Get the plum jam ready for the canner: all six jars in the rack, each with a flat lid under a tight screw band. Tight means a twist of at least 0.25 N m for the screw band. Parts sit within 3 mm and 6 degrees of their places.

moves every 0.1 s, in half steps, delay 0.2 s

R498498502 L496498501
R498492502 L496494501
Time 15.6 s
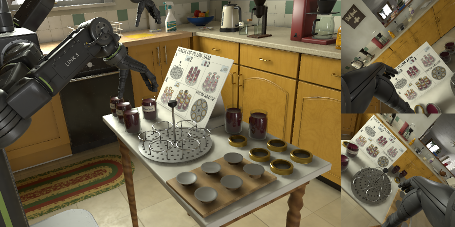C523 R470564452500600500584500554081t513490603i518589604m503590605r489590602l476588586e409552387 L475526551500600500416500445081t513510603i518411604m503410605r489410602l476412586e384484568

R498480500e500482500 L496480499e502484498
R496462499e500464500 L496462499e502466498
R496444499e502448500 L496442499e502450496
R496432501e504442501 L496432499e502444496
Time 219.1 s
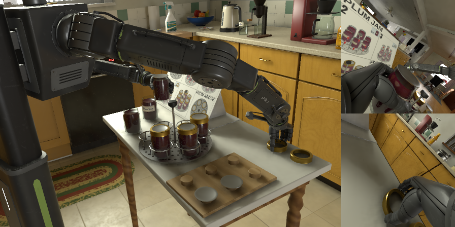C523 R582627478500600500555500583060t513503605i518575605m503577605r489573602l477571592e521540421 L484586533517514402401499483062t512498605i517419607m503428606r489426603l476424591e383559569

R481424509501490498500
R456404525501474498500
R433388538501456498500
R405380552502436496500
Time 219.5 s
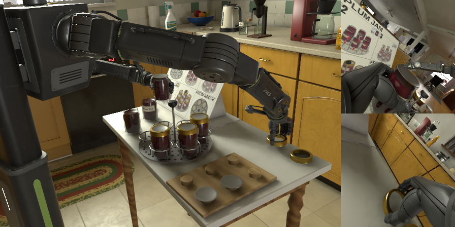C523 R581620478501600500554500584060t513503605i518575605m503577605r489573602l477571592e522535418 L484586533517514402401499483062t512498605i517419607m503428606r489426603l476424591e383559569

R387382564502420495500 Lt504457494m500512498r501506500l501504501
R373390571504408495500e494472478
R366398576504398495500e502478501
R362406579506390496500e508482521 Lt503457494l500501500
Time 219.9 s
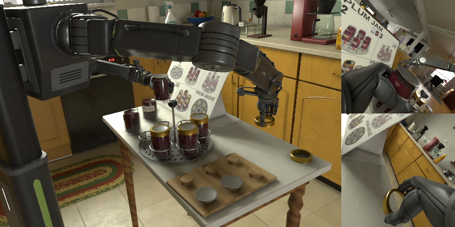C523 R569604485503600501529499596060t513503605i518575605m503577605r489573602l477571592e521527410 L484586533517514402401499483062t512498605i517419607m503428606r489426603l477424591e383559569

R359412582506386496500e515488541
R356418583507382499500t499520499e519492561
R356424583509380500500e524490580
R354428584508380501500
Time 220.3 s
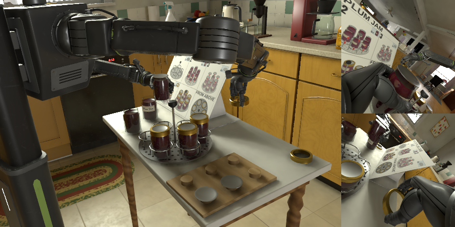C523 R552591495504600504482497598060t513503605i518575605m503577605r489573602l477571592e521524411 L484586533517514402401499483062t513498605i517419607m502428606r489426603l477424591e383559569

R353432586510382502500
R350436587507386503500
R349440589507390505500
R347444590507398505500e498484654 Lt502458494r501507500e503500497
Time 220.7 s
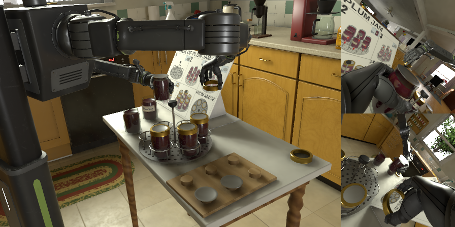C523 R527578509501599510423494563060t513503605i518575605m503577605r489573602l477571592e524523423 L484586533517514402401499483061t513498605i517419607m502428606r489426603l477424591e383559569

R347448590507406505500e485472657
R351456585505420504500e473458654
R363466577505436504500e466460642
R395486559503458503500
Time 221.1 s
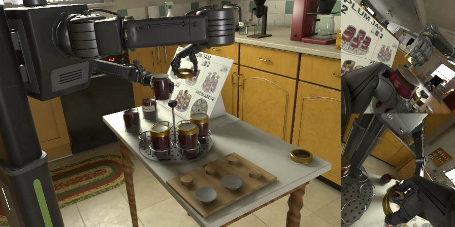C523 R505570523492599511401491512060t513503605i518575605m503577605r489573602l477571592e525521445 L484586533517514402401499483061t512498605i517419607m502428606r490426603l477424591e383559569

R430502539
R463510519
hold
hold
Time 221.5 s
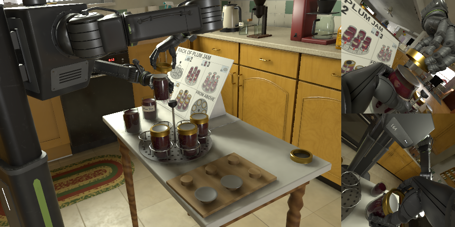C523 R487566534488599510402489484060t513503605i518575605m503577605r489573602l477571592e520516463 L484586534517514402401499483061t512498605i517419607m502428606r490426603l477424591e383559569

hold
hold
R496498498
hold
R497500497
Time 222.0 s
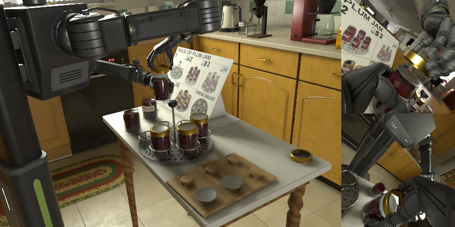C523 R485568535487599510402489483060t513503605i518575605m503577605r489573602l477571592e519517464 L484586533517514402401499483061t512498605i517419607m502428606r490426603l477424591e383559569

R498506495
R498510495
R499512493501498503500
R497512492
R497514492
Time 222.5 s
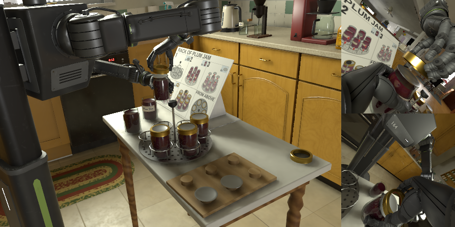C523 R485569534487599510402489483060t513503605i518575605m503577605r489573602l477571592e519517464 L484586533517514402401499483061t512498605i517419607m502428606r490426603l477424591e383559569

R498514495
R497514497
R499512497
R496510500
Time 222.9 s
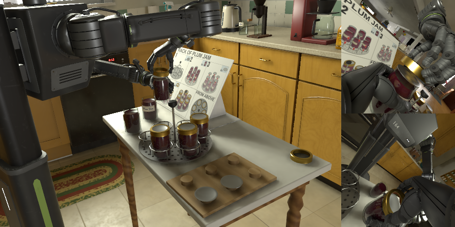C523 R484571534486598511402488482060t513503605i518575605m503577605r489573602l477571592e520519464 L484586533517514402401499483061t512498605i517419607m502428606r490426603l477424591e383559569

R493506501 Lt501458494i501515502r500507500
R489504504495500496500
R489504504490500489500
R491504505484500482500e484480537
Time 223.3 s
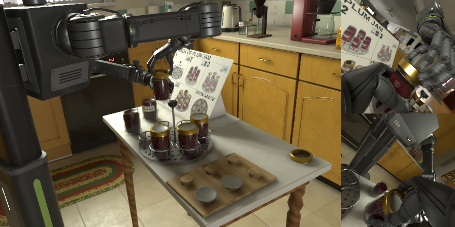C523 R484573534486598511402488482060t513503605i518575605m503577605r489573602l477571592e520520464 L484586533517514402401499483062t512498605i517419607m502428606r489426603l477424591e383559569

R492506503482500477500e481468538
R496506500485500480500
R498506499489500486500e485470524
R499506497 Lt504458494l499502501
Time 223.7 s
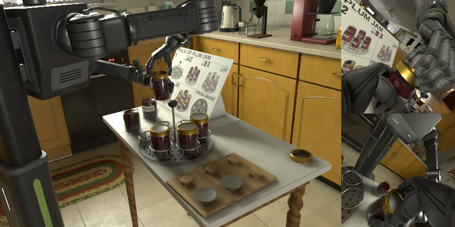C523 R483574534494600503402495483060t513503605i518575605m503577605r489573602l477571592e518517468 L484586534517514402401499483062t511498605i518418607m502428606r489426603l477424591e383559569

R499508497
hold
R499504497
hold
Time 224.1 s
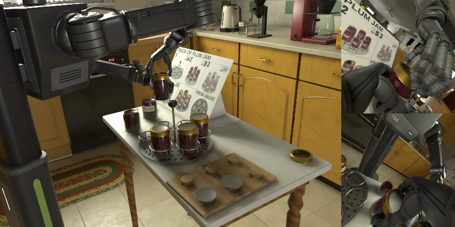C523 R484575534499600499401499483060t513503605i518575605m503577605r489573602l477571592e516514471 L484586533517514402401499483062t512498605i518418607m502428606r489426603l476424591e383559569

hold
R496500498500520500500 L498496499500490500500
R496500498500544500500 L498498499500478500500
R494500499501576498500e522484446 L498498499500462500500e456506505
R493500497501604498500 L496496498502448501500
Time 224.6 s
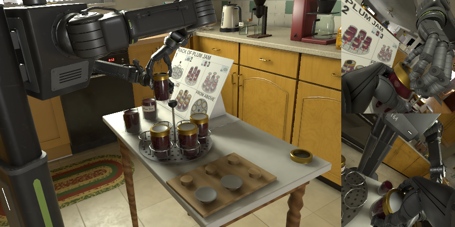C523 R483575534499600499401499487060t512503605i518575605m503576605r489573602l477571592e516514470 L484587534519514403402499481062t512498605i518419607m502428606r489426603l476423591e383560569

R492500499500622500500e520452424 L495496496501438503500
R492500499502630501500e509434434 L495496496501434503500
R493500501502634501500e494412454 L495496498499432502500
R492500503504630502500 L494496499500434500500
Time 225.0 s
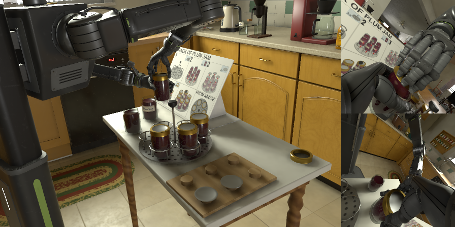C523 R483576535501600499408501539060t512503605i518574605m503576605r489573602l477571592e520510461 L485587534544514411410499456062t511498605i517419607m502428606r489426603l476423591e375562569

R493498501504606502500 L494496499500446500500i500515502l501502501
R494498499503580503500e428372545 L494496499500458500500
R496498498501558503500e445416535 L495496498500470500500
R497500497501546503500e486480507 L496496498500474500500t505458494l501506502
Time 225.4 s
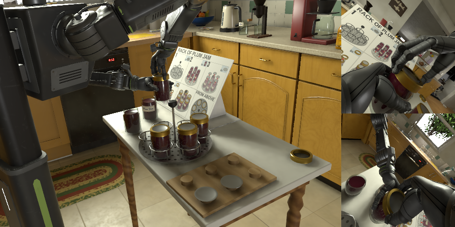C523 R482576535501600500451501587060t512503605i518574605m503576605r489573602l477571592e516493457 L485587535570514430429498429062t511498605i517418606m502428606r489426603l476423591e366572561

R496500498501542503500 L499496497500478500500
R498500499502544501500t502520499m501493499e543562471 L499496497500478500500
R500500500501562498500e549584473 L499496497500470500500l501503501
R501500503501588498500 L498496499500456500500
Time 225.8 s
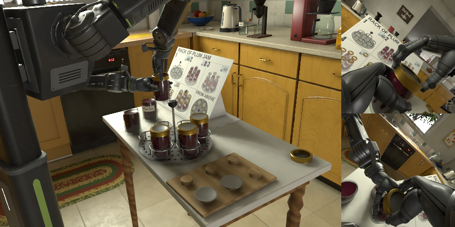C523 R482576535499600499474500597060t510503605i518575605m503577605r489573602l477571592e511484460 L485587535579515440440498420062t512498605i517419607m502428606r489426603l476424591e364578556

R502500505501614498500 L498496499500444500500
R502498505503628497500e496544559 L498496499500436500500e518570385
R502500505503636497500t504520499e470516587 L498496499500432500500
R500500504503636497500e438478610 L496496498497430501500
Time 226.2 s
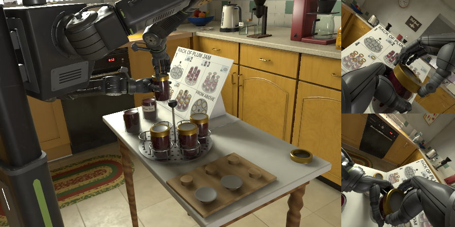C523 R482576536500600499511501599060t511503605i518575605m504577605r489573602l477571592e517496458 L486587535588515455455498411062t512498605i517419607m502428606r489426603l476424591e363585546

R501502503502636496500e407442623 L496496498497430501500e549542384
R502500501500636496500e386430620 L496496498497430501500e558530392
R503500499500626496500e389442604 L497496497500436500500
R503498497500606496500t499520499m500493500e406460579 L497494497500446500500
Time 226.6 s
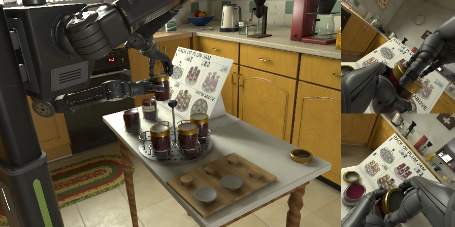C523 R483576537499600500579501562060t514503605i518575605m504577605r490573602l477571592e510494472 L486587536599515493493498400062t512498605i517419607m502428606r489426603l476424591e368594527

R502498496500576496500 L500494496500462500500
R500498496499544497500
hold
hold
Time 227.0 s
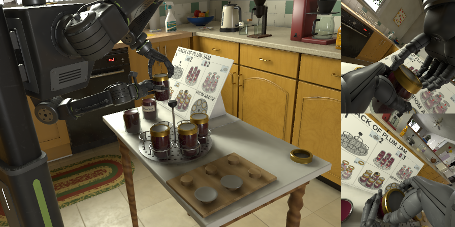C523 R483576537501600500599499512060t515503605i518575605m504576605r490572602l477571592e495486485 L486587537597515520521498402062t512498605i517419607m502428606r489426603l476424591e376597515

Rt497520498
hold
Rt497519499i499489500
Rt499509500i499495500m500497500r500499500
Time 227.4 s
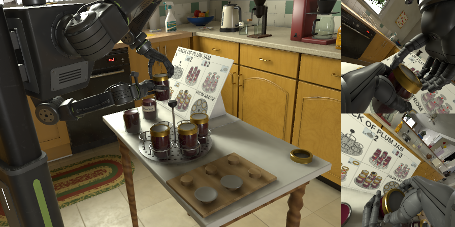C523 R483576537501600500600499507060t515503605i518575605m504576605r490572602l477571592e494486487 L486587537596515523524498403062t512498605i517419607m502428606r489426603l477424591e377597513

Rt501500500i500501500m500501500r500501500
R496498498500486500500t500499500l500501500 L498496499
R496498498502468501500t500499500i500502500m500502500r500502500l500502500 Lt503457494r500506500l500503501
R496498498502438501500t499498500i500502500m500502500r500503500 L498496499500504500500
R495498496502408501500t500497500i500503500m500503500r500504500l500504500e551498444 L499498497500512500500
R495498496500384500500t499492500i500506500m500508500r500510500l500509497e571508424 L499498497500522500500
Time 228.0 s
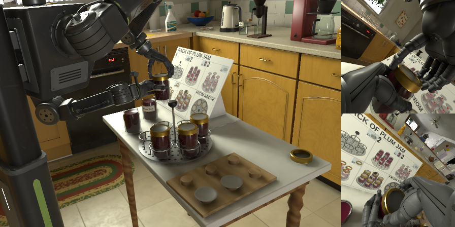C523 R483576537501600500599499515065t515501604i518577605m504578605r489574602l477572592e494486486 L486587537596515523523498403062t513498605i517419607m502428606r489426603l476424591e377597513

R493498495499370502500t498493500i500506500r500510500l500510496e596538400 L498498499500534500500
R493498495499366502500i500505500m500504500r500508500l500508496e608564384 L498498499500542500500t501457493m501512498
R496496494502364501500l500506497e600570378 L498498499500546500500
R499496493504364502500l499505498e583570381 L498498499500548500500
